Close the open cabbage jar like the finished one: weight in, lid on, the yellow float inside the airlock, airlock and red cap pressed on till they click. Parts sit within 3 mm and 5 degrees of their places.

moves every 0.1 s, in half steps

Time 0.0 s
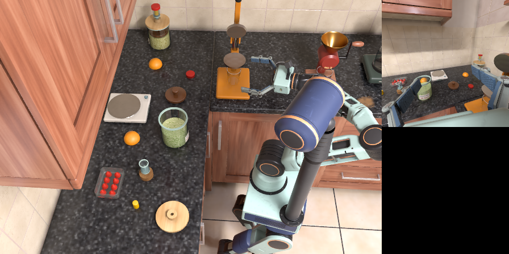C552 R549777533407511536533476591138e640751426

hold
B500502500
B498508500
B496516500
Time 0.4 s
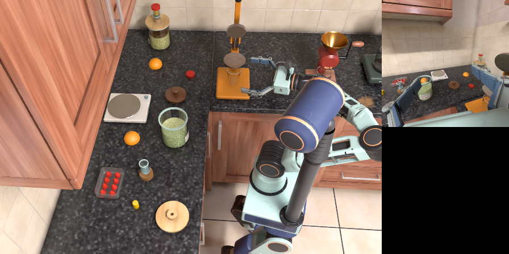C552 R548777531407511536532476591138e640751425

B495524500
B494529500
B494530500
B494530500
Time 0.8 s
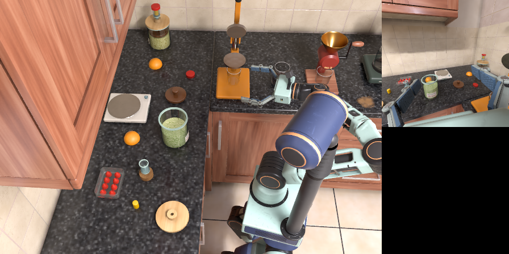C552 R547777518407511536533476591138e639751413

B494528500
B495525500
B496518500
B498510500
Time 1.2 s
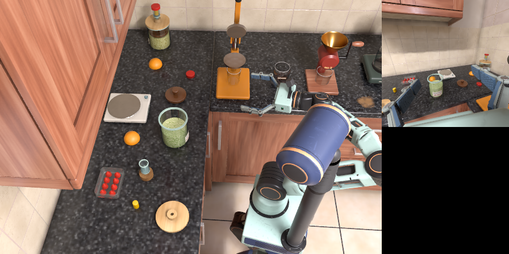C552 R547777508407511536533476591138e638751402

hold
hold
hold
hold
hold
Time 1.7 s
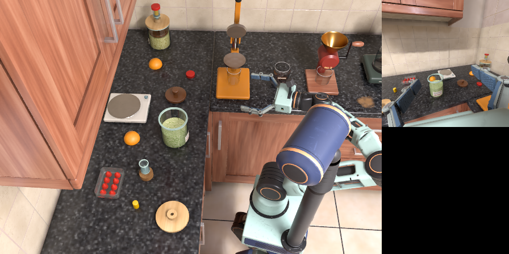C552 R547777508407511536533476591138e638751401

hold
R498500502
R494500506496502498500
R491502515494504496500e481470509
R487504519492504497500e473460516
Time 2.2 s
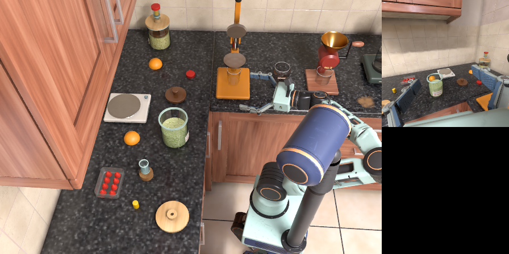C552 R545777510408514537534478592138e636748402

R484504523492506495500e467454520
R482506529489508493500e459448523
R476508534487508493500e452442527
R473512538487510493500e442440532
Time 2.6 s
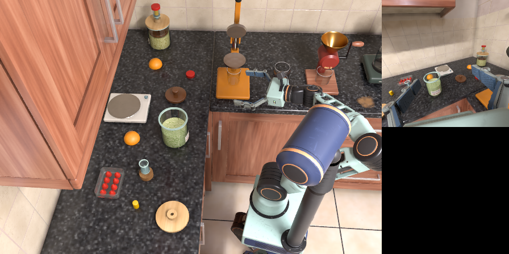C552 R541778517411522540538485591138e628737408

R471514540487512491500e432436533
R469518540487512489500e426440533
R467520544487514487500e416442536
R467524546487516487500e410446534
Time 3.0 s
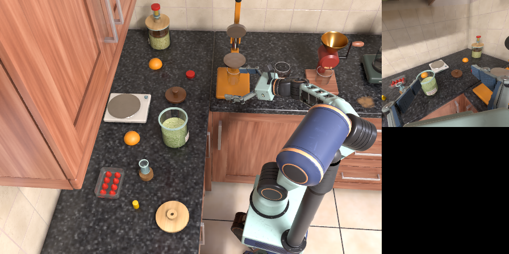C552 R534782526418534546545490589138e611724416

R469526544489516487500e408452534
R469530540491514487500e408460532
R469530538493514486500e408468530
R454526533497510486500e408476526
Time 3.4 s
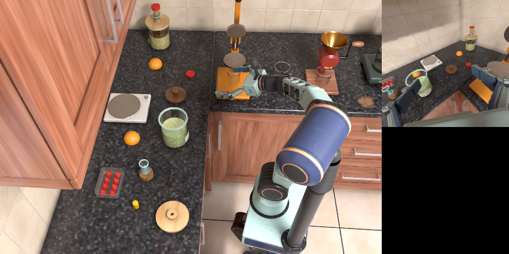C552 R526788535427545551553491584138e590714423

R435522521499502484500e411482524
R425522511501498484500e419488522
R430522507501496486500
R442522504501496488500
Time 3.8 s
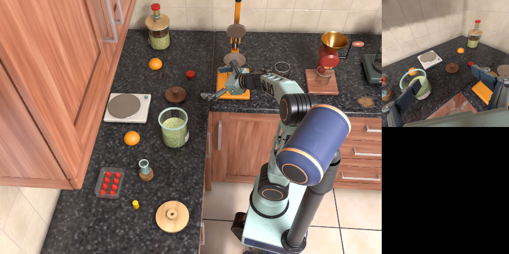C552 R511793538431553549550485585138e572711428

R454520499501496490500
R466516498502498494500
R482508499500500496500
R492504501
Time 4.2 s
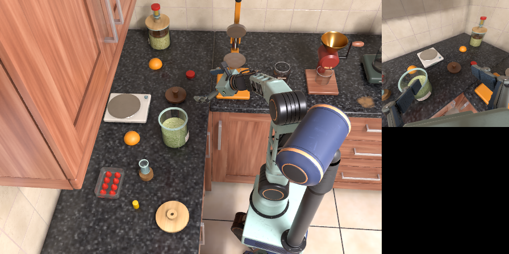C552 R505796538433556549548482586138e564711429

hold
hold
hold
R500498502
R497496508502500498500
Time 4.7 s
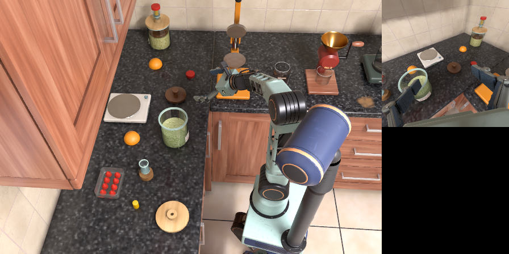C552 R505796538433556549548482586138e564711430

R489496521502502496500
R482496533501502492500e455504513
R475498544499502488500e445508522
R472502552499504488500e436512530
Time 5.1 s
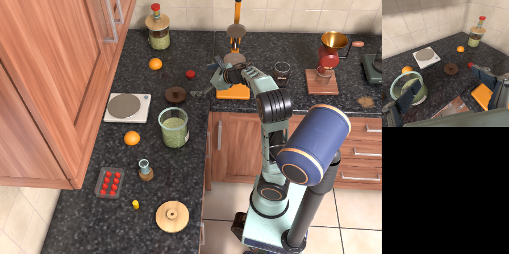C552 R501795546438561550548479585138e555712432

R462514559497504488500e427518539
R454528561495504486500e423526551
R452544563491504489500e428534561
R452560563489506491500e435542571
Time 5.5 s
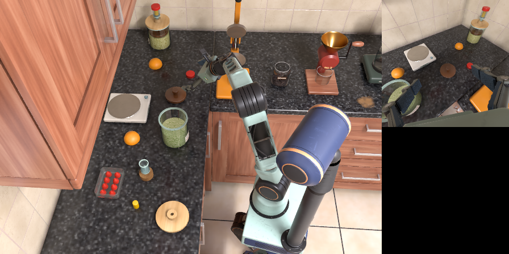C552 R491803559445569547548480585138e538718444

R454576561485506493500e443548578
R456586555484506495500e455552581
R463590549484508497500e467556578
R471590542484508499500e477556574
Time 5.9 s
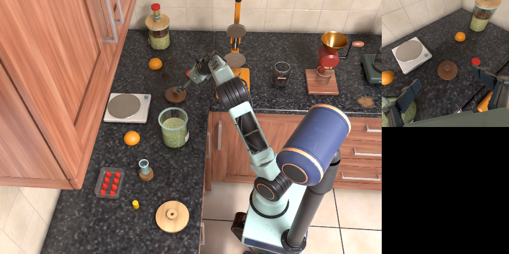C552 R482822571451577540552489585138e527730461

R476582536484508503500e487552567
R484572529486508503500e494544559
R489554521488506503500e499534544
R493534513492504505500e502522528
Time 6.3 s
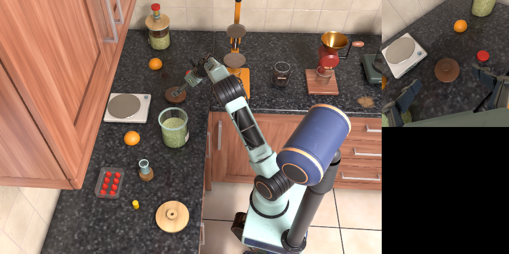C552 R479836577451580534556499583138e525740474

R496518506e503512514
hold
hold
hold
hold
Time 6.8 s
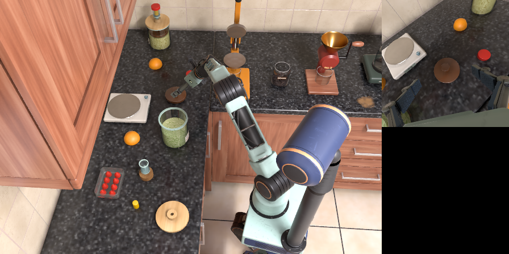C552 R478837577450580534556500583138e526741476

R490514507500500500460
R479528515500500500460
R473540520500500500460
R473540518500500500460
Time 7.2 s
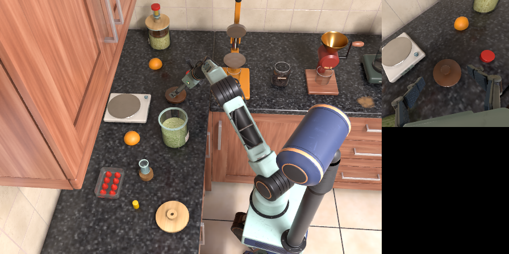C552 R475843580450580533556500583115e523746479

R479534515500500500460
R483526513502500500460
R489518509502502500472
R492510505
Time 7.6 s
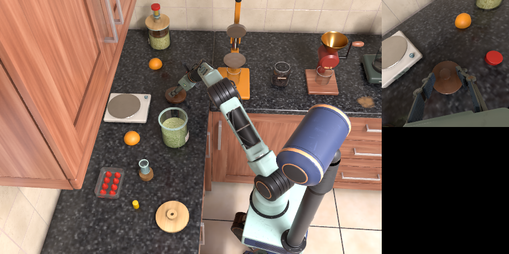C552 R471849583451580534556500583058e521752482

R498504500500500500500
R500500500
hold
R500500500
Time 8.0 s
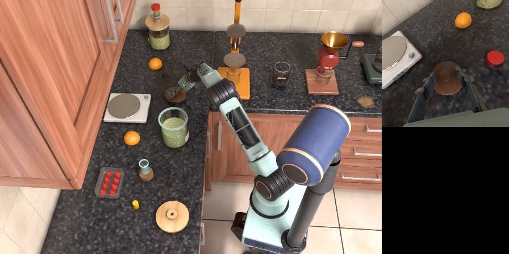C552 R470849583451580534556500583058e521752483

R500500500500500500460
R500500500500500500460
R500500500500500500460
R500500500500500500460
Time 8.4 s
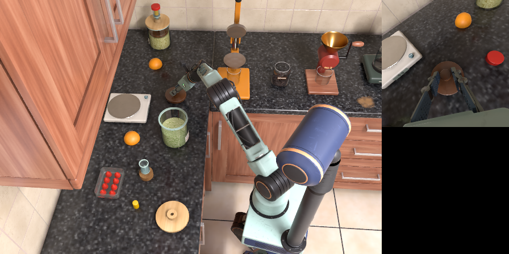C552 R470849583451580534556500583031e521752483

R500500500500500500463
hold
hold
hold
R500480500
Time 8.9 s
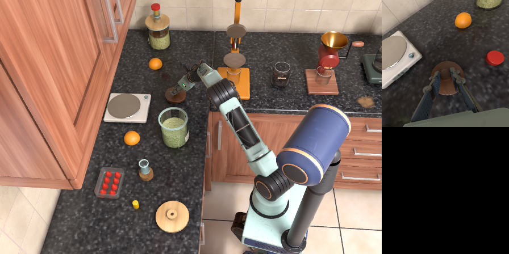C552 R470849583451580534556500583030e521752483

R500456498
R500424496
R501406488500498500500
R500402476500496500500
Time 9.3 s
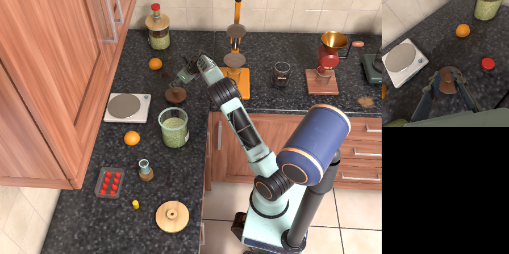C552 R470832581450580534556500583031e521746478

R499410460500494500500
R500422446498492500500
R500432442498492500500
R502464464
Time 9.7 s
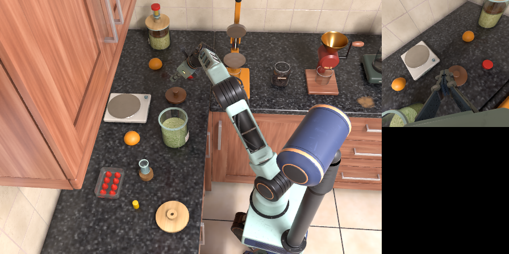C552 R471816570448580531552500586000e525735467

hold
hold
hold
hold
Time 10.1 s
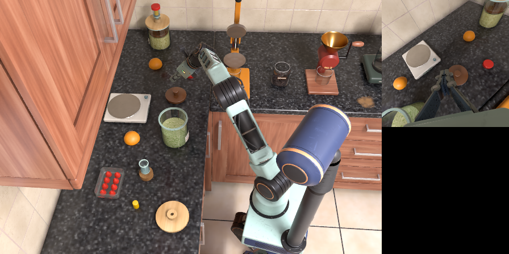C552 R471816570448580531551500586000e525734466

R502490500
R504482504
R511494507500502500500
R517516511500504500500
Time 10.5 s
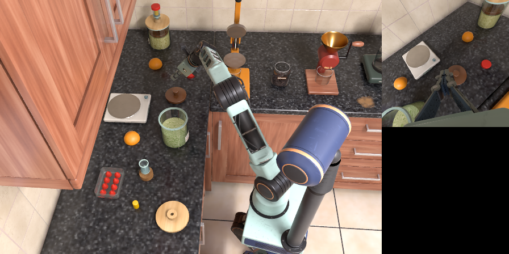C552 R472815571449580531552500585000e526734466

R525544516500504500500
R531562520500506500500
R530570522500506500500
R523570518500504500540
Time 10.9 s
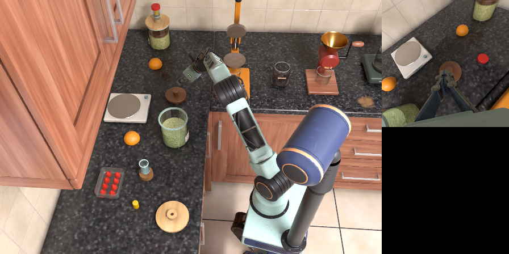C552 R478828575450580533555500583000e526737471

R513556515500504500540
R503538510502502500540
R498522504502500500540
R498512502500500500536
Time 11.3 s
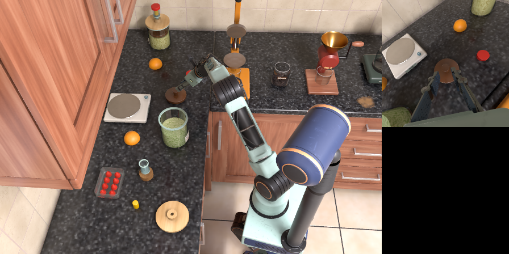C552 R479836577450580534556500583043e525741475

hold
hold
R500500500
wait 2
R490516505
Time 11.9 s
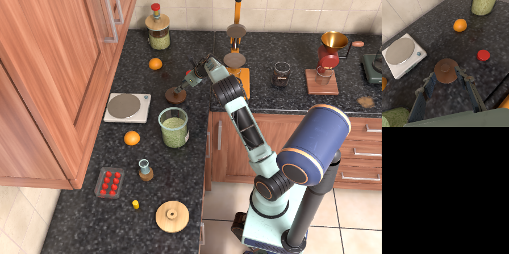C552 R479836577450580534556500583058e525741475

R481532511
R473548518
R471550520
R475542518
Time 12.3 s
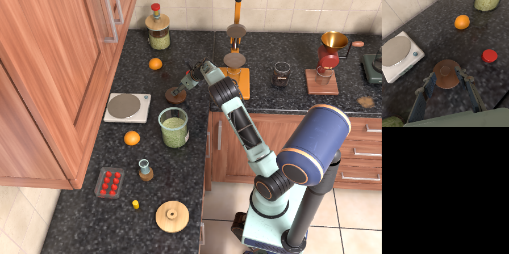C552 R473845580450580533556500583058e522748480

R481528511
R490516507
R494510502
hold
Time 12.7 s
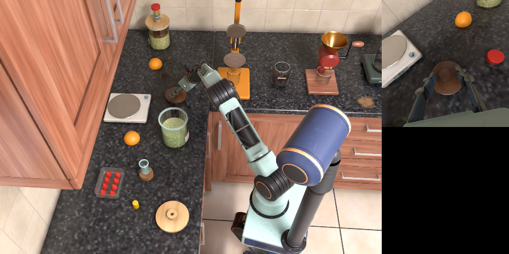C552 R471850582450580534556500583058e520752482

R498500500
hold
hold
R500500500500500500460
R500500500500500500460
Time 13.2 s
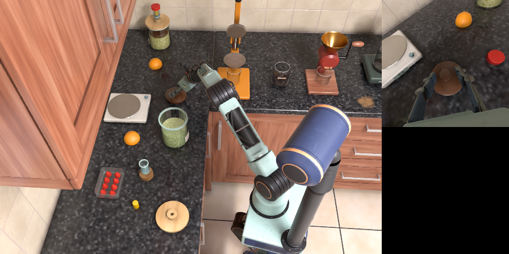C552 R470850582450580534556500583056e520752482

R500500500500500500460
R500500500500500500460
R500500500500500500461
hold
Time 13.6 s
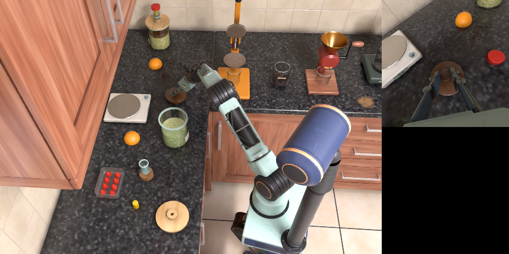C552 R470850582450580534556500583030e520752482

hold
hold
R500480500
R500456500
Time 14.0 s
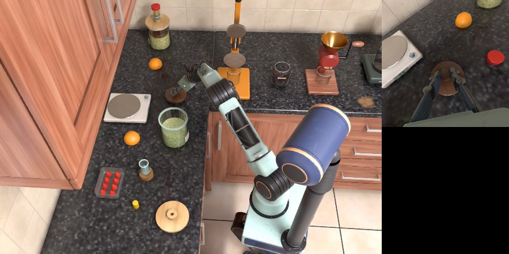C552 R470848582450580533556500583030e520752482

R500424496
R501406488
R500400474500496500500
R501406462500494500500
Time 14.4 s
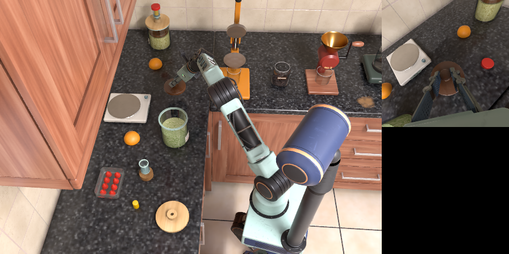C552 R471829578450580533555500584030e521744475

R500412446500492500500
R501422432500490500500
R502434420500488502500
R506444413500488502500
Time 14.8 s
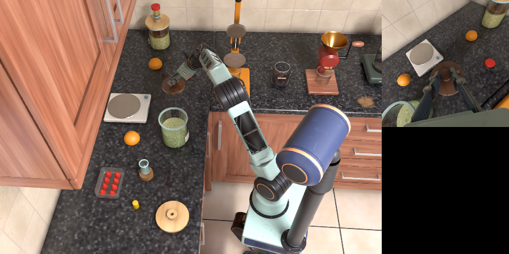C552 R471813563447580530549500587030e526731462

R510450409500488500500
R512452407500486500500
R514454409498486500500
R516458409498486500500
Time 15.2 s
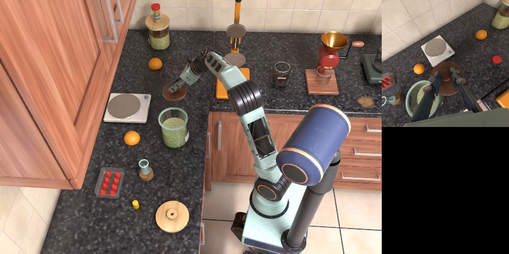C552 R474803543445580525540500591030e536720448

R512476411498488500500
R508494417498490500500
R504512440
R499522462500496498500
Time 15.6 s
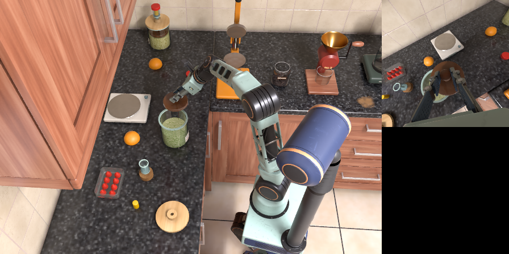C552 R475803528443580521535500594030e546715438

R499520480
R499510490
hold
hold
R500498500
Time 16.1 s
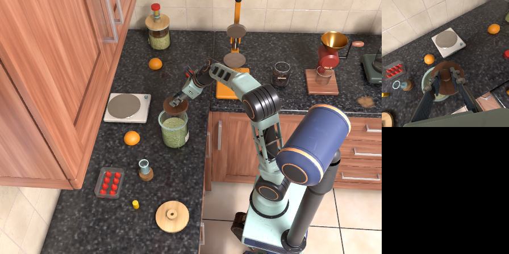C552 R475805526444580521535500594030e547714437

R500498500500500502500
hold
hold
hold
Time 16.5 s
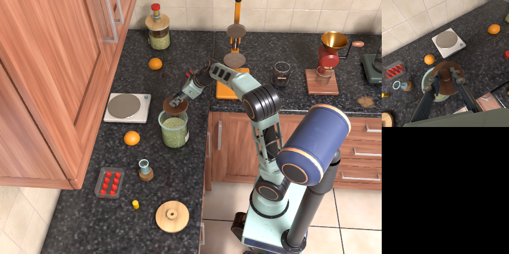C552 R475805526443580521535500594030e547714437

R494502478
R489508459
R486514449
R491520453
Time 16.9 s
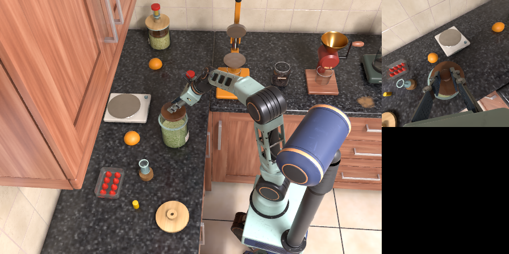C552 R473808518443580521535500594030e550713434

R494530470
R499536488
R502546500
R502556500
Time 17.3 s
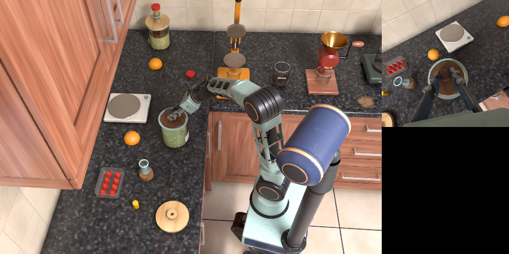C552 R472817515443580521534500594030e548714435

R502560500
R502556500
R502542500
R502524500
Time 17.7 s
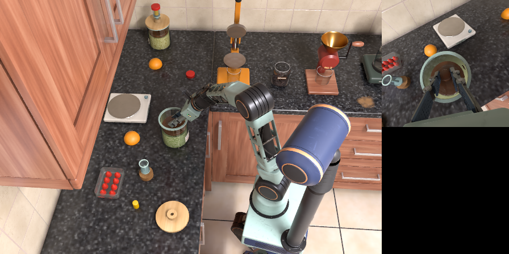C552 R472828516443580521535500594030e542716440

R502510498
hold
hold
R500504500500500498517
hold
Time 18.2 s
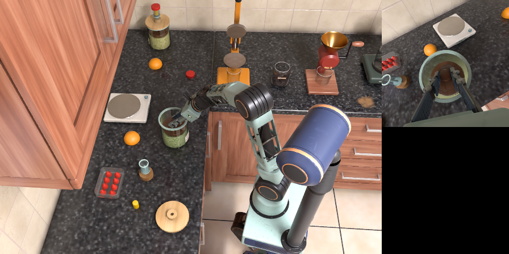C552 R472828516443580521535500594030e541716440

hold
hold
hold
hold
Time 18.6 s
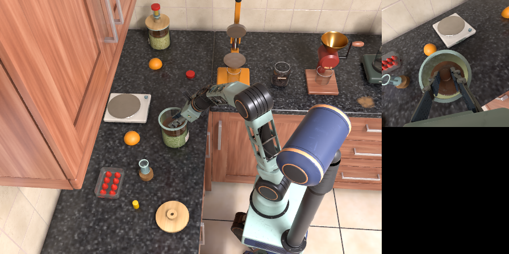C552 R472829516443580521535500594038e541716440

hold
hold
hold
hold
R500478500
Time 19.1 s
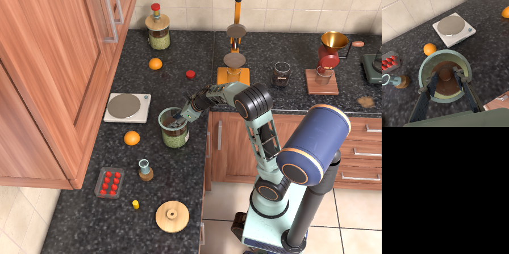C552 R472829516444580521535500594047e541716440

R500452498
R498424496500498502500
R495410490500496500500
R490428467500488498500
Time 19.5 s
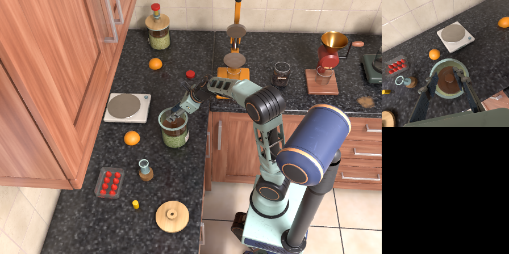C552 R472812514443580520532500595047e549713434

R480456441500478498519
R474490418500470498500
R475514401498464498500
R479524395498462498500
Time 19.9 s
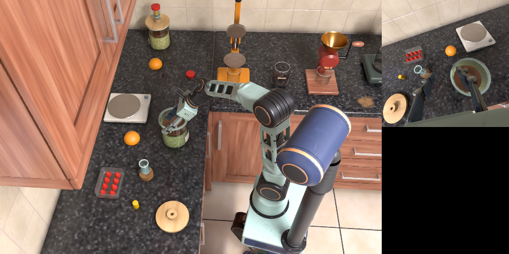C552 R467811495441581506509500600066e554712430

R483526395500462498500
R491526396500462498500
R497528400498460498500
R501528402498460498500
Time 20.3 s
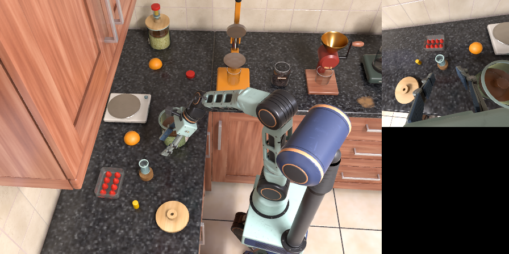C552 R465817473443582489480500598066e556712428

R505526403500462498500
R511524405500462498500
R516526407500462498500
R520528410500462498500
